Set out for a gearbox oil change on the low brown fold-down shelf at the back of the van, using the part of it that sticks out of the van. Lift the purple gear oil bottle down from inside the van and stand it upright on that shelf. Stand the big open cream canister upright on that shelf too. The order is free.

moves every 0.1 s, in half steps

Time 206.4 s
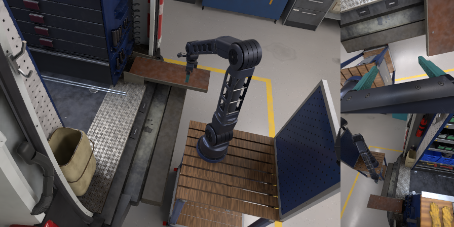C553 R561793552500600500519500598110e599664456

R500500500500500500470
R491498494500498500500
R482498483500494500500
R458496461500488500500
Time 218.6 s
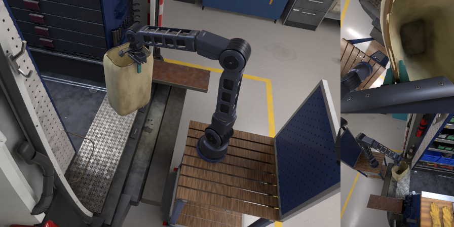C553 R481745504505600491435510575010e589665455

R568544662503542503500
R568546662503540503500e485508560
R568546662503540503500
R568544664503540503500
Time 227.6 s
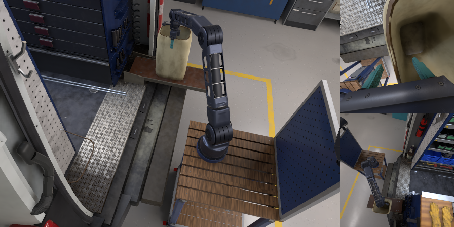C553 R535792633498599490518510598080e576695527

R482372481499496504500
R460368447498492508500
R436398403497488514500
R418440368496484517500
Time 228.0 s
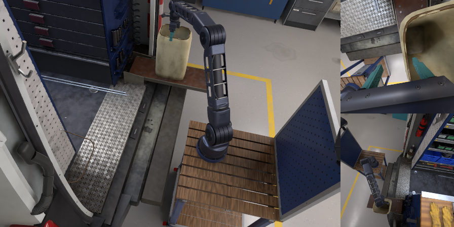C553 R530773627495599489515511598080e578689519

R405476346495480519500
R399494336495480521500
R398502332495480521500
R400506332495480521500
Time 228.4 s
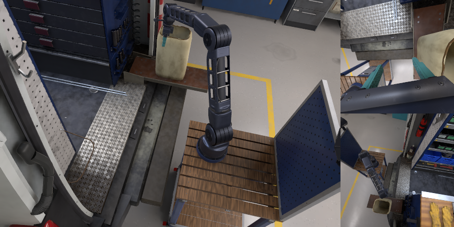C553 R517770605487598486505515599080e580680504

R399508330495478521500
R399508330495478521500
R400506332495478521500
R400506332495480521500
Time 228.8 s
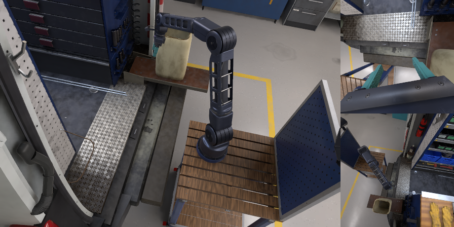C553 R499772575477595481490517598080e581674491

R400506332495480521500
R401506330495480521500
R399506330495478521500
R401506330495480521500
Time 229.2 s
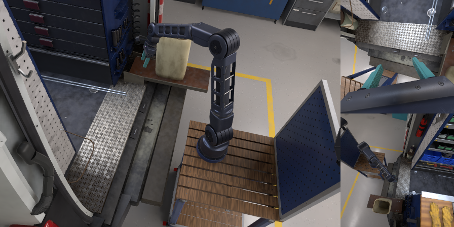C553 R483773549468592475477518596080e582670480

R401506330495480521500
R401506330495480521500
R401504330495478521500e496494474
R400506332495478521500
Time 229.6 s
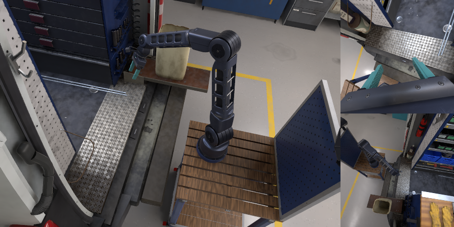C553 R467774522461587469464517592080e581669474

R400506332495478521500
R400504332495480521500
R401504330495480521500
R403504331495480521500
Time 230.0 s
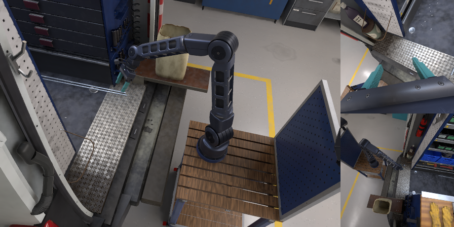C553 R454775498457582463453515587080e579669472

R403506331495480521500
R401506330495480521500
R401506330495480521500
R401506330495480521500
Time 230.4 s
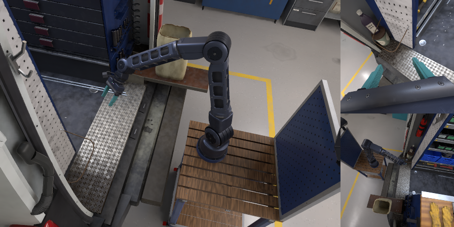C553 R436776468452575455441511580080e572670472

R403506331493480521500
R403510329493478521500
R403514329493480521500
R403516331493480519500
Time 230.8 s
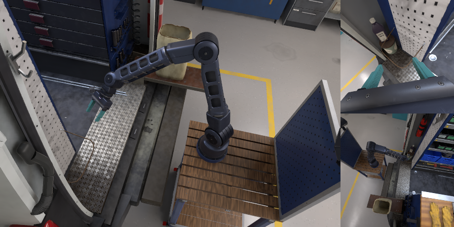C553 R423777445450569448433507573080e559675476

R404520331491482518500
R404522331490482516500
R406526332490482516500
R407530330490482514500
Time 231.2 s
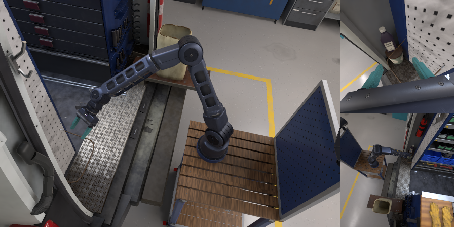C553 R407781414450561438424503565080e542684480

R407534330490482514500
R408538332488482514500
R410540335489482512500
R413542340489484512500
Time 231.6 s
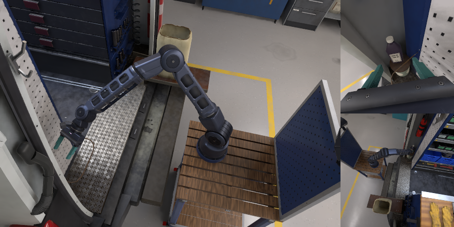C553 R393786388453554430417501556080e520698479

R421540354489486510500
R432536376490488508500
R450528405492490506500
R463520433e448550470
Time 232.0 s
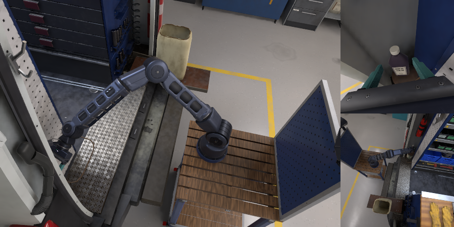C553 R383791368456549425414501551080e504712473

R479512462497496503500e470528480
R488506481498498501500
hold
hold
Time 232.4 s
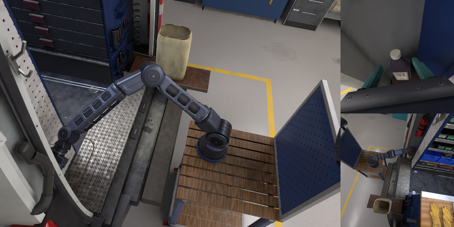C553 R379794361457547423413500548080e500715470

hold
R496504491
R491508479
R482518458
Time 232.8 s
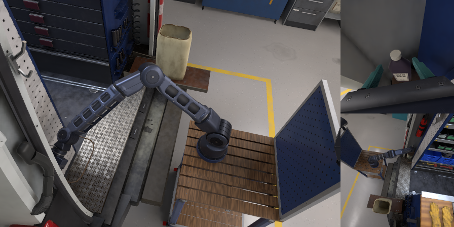C553 R379794360457547423413500548080e500716469

R473526442
R466536430
R463536425
R466534432
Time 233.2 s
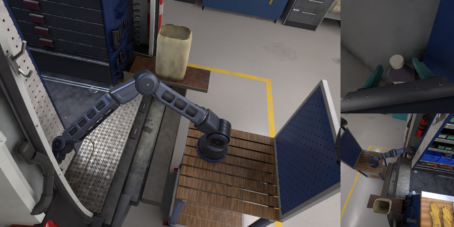C553 R374799349458547422412501548080e494722462

R471532445
R479524460
R485518471
hold
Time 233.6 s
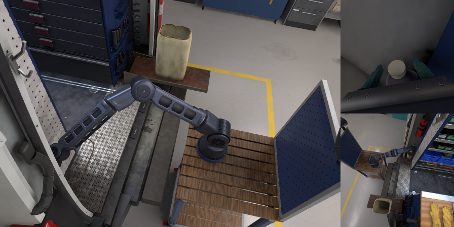C553 R370803343457547423412500548080e490727455

hold
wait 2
R500500500500500500460
R500500500500500500460
R500500500500500500460
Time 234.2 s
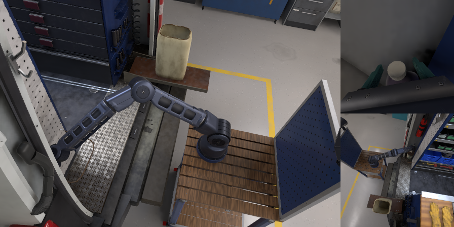C553 R370804342457547423413500548080e489728454

hold
R500500500500500500460
R500500500500500500460
R500500500500500500490
R500500500500500500490
R500500500500500500490
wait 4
R500488500
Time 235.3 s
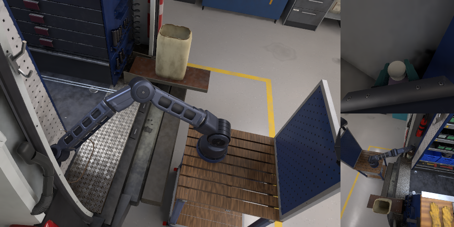C553 R370804342457547423412500548039e489728454

R500476500
R502452500
R504424501
R507396506e544434474
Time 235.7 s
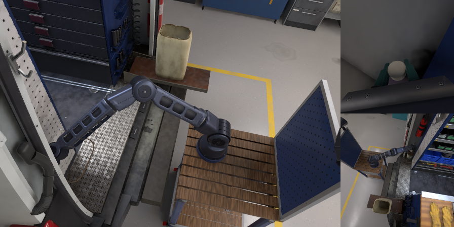C553 R370797342457547423413500548039e491725453

R510370511e554424473
R516354518
R520350526
R530358545
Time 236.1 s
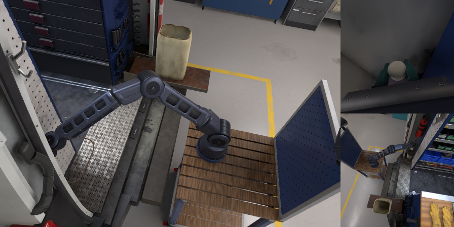C553 R372776345457547423413500548039e500712450

R540372564502502500500
R553406592502506500500
R563440611502508500500
R569470627500508500500e587434580
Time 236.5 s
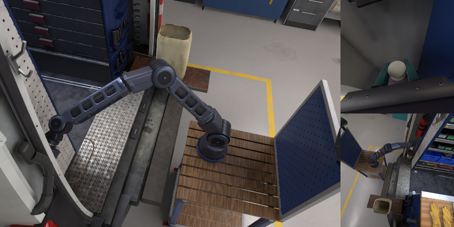C553 R379762356455547424414500551039e512700456

R574488632500508500500e587442582
R575496635500508500500e589448582
R575500637500510500500e590452578
R575500637500510500500e591456573
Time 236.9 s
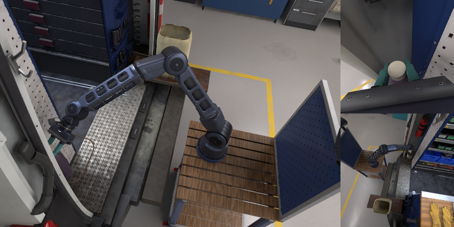C553 R391761380451547427417500556039e526691470

R575500637500510500500e593458565
R575500637500510500500
R573500634500510500500
R568500622500508500500
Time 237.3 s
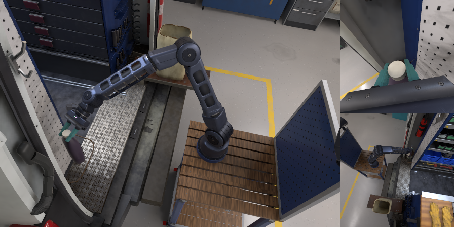C553 R403762402447547430420500560039e541684480

R559500608500506500500
R545498584500506500500
R532498560
R518496534
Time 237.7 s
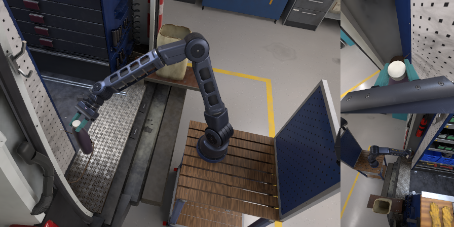C553 R409762414445547431422500563039e551681484

hold
hold
hold
R509498515
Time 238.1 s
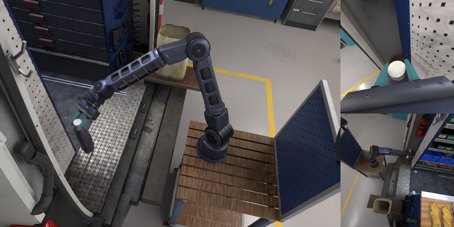C553 R410762416444547431422500563039e552680485

R518500527500502500500
R532504552500504500500
R545508573500506500500
R563512603500506500500
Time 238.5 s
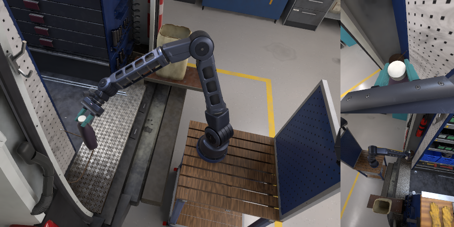C553 R415763424443547433424500565039e557679486

R578516625500508500500
R588520642500510498500
R594522650500510498500
R596522652500510500500
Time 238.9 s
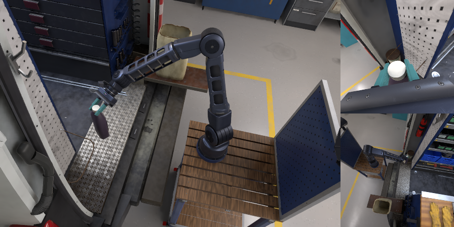C553 R428767446440547436427500568039e570675488

R597522655500510500500
R597522656500510500500
R597522656500510500500
R598522657500510500500
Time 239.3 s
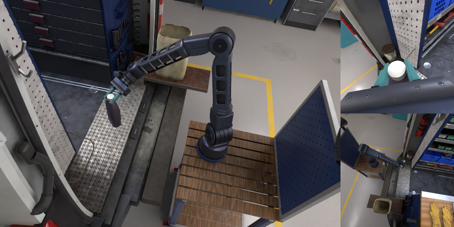C553 R443771471436547439431500572039e581672487

R599522655500510500500
R603522654500512500500
R606524653500512500500
R608524651500514500500
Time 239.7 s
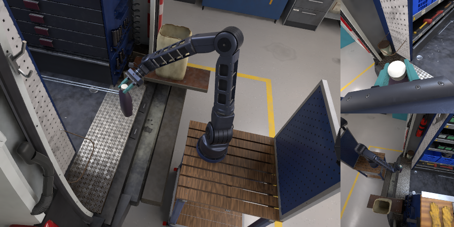C553 R459775495432547443436500577039e589671487

R611524648500514500500
R616524645500514500500
R619524642500514498500e544504521
R624524639500516498500
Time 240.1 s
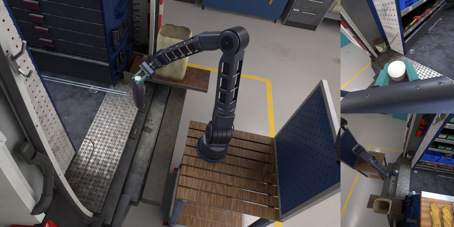C553 R474779515428547448441500581039e595672490

R627526635500516500500
R630526630500518500500
R633526627500518500500
R638526624500520500500
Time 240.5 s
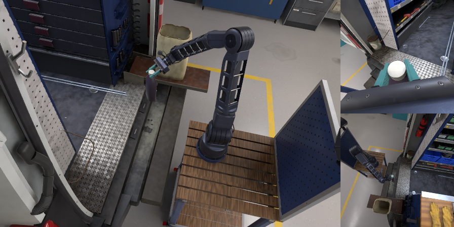C553 R494783537424547455449500586039e602673493

R641526620500520500500
R644528617500520500500
R645528611500522500500e556516531
R648528608500522500500
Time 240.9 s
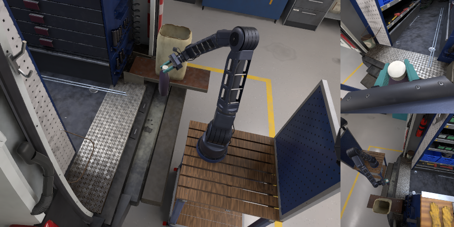C553 R519789558419547465460500592039e610675498

R652528602500522500500
R654526599500524500500
R657528597500524500500
R657528596500524500500
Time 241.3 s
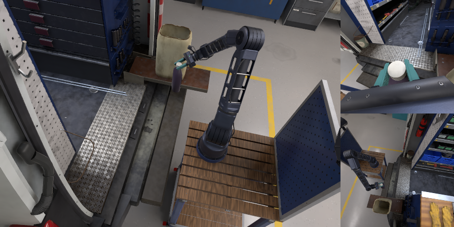C553 R543793574415547476473500596039e619677502

R657530596500526500500
R654534601500526498500
R646534609500528498500e567538546
R634540621500528500500
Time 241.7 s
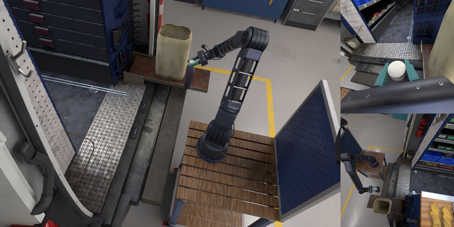C553 R567799590413547488486500599039e628682508

R621544634500528500500
R605548646500528500500
R589550655500528500500
R572552663500528500500
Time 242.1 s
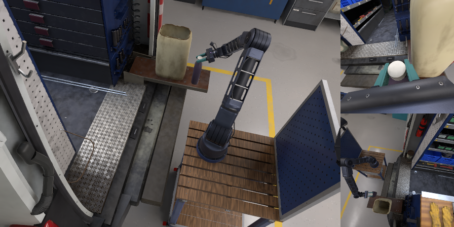C553 R582806610412547499499500600039e638692520

R556554663500528500500
R544552653500526500500
R534550636502522500500
R524550609502518500500
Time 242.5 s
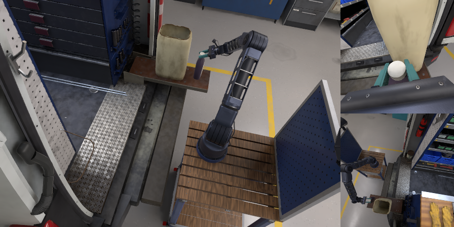C553 R590816637413547512514500599039e642705534

R515552580
R508546550500508500500
R504538526
hold
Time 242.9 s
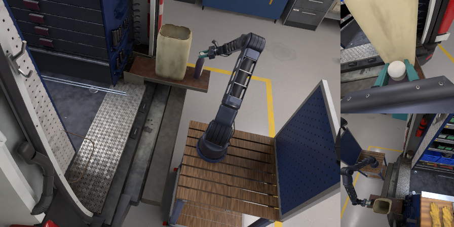C553 R592823645413547516518500598039e644713541

R499510504
hold
hold
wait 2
R500500498
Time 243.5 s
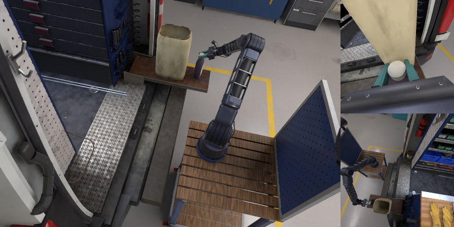C553 R591825646413547516519500598039e644714542

R500506498
R500516498
R500522498
R500522498
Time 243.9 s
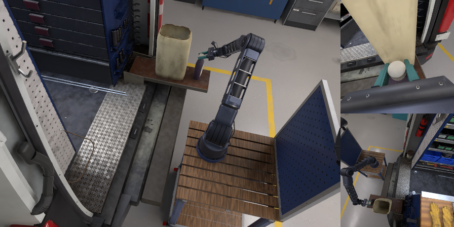C553 R591828645413547516519500598039e644715543

R500520498
R500514500
R500508500
hold
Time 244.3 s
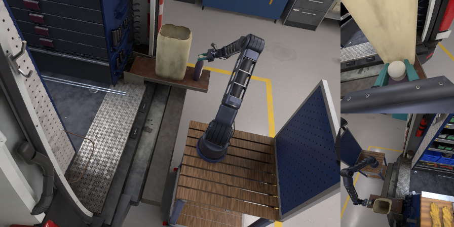C553 R591831645413547516519500598039e645717544

hold
hold
R500502498
R500508498
R500512498
R500496500
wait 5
R500500500500500500540
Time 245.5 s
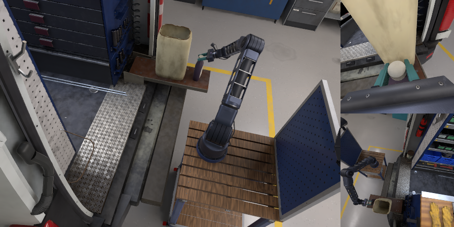C553 R591831645413547516519500598039e645717544

R500500500500500500540
R500500500500502500540
R500500500500502500538
R500500498
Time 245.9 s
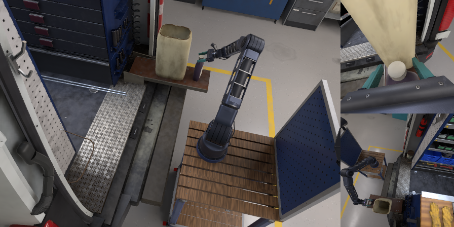C553 R591831646413547517519500598079e645717544

hold
hold
hold
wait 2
R509492498500500500530
